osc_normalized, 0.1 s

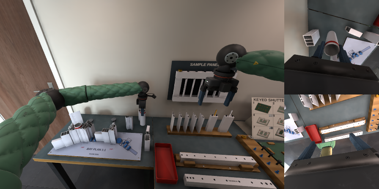R 596 -302 373, 0 0 -100, 0 -100 0, 110. L 801 47 144, 0 0 -100, -100 0 0, 43. Base. Camera 156 4 636, 88 6 -46, 7 -100 0

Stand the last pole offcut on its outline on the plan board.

[0.000, 0.000, 0.000, 0.000, 0.000, 0.000, -1.00, -0.031, 0.025, 0.173, 0.000, 0.000, 0.000, 0.33, 0.000, 0.000, 0.000]
